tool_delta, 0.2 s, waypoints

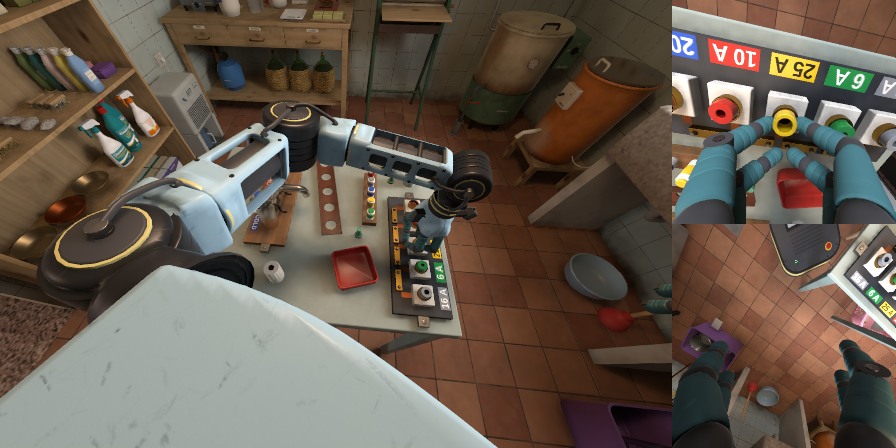R 454 292 21, 0 100 0, -54 0 84, 112, tips 19 -66 131, 19 66 131, -19 66 131, -19 -66 131. L 194 492 270, -12 99 -1, 9 0 -100, 18, tips 18 18 131, 19 -16 131, -19 -9 128, -19 10 128. Base. Head 35 57. Camera 546, 0 84 54, 100 0 0

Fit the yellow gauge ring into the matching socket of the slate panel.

R500500500500500500500 L498500505499513500485t500494498i500509497m500500500r500500500 B500500500
